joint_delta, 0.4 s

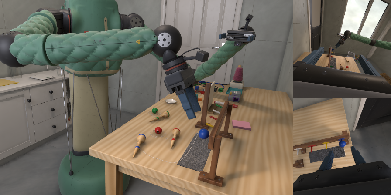R joints 78 19 -75 76 68 -70 -163, 989 66 952, 37 29 -88, 62 -79 0, 54. L joints 20 48 12 107 -64 67 -42, 732 461 1152, 48 -87 -7, -87 -48 3, 110. Torso joints 639. Camera 1433 -311 1159, -85 43 -29, 44 90 5

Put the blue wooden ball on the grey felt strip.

R498499499497496504501500 L501499499499500500499500
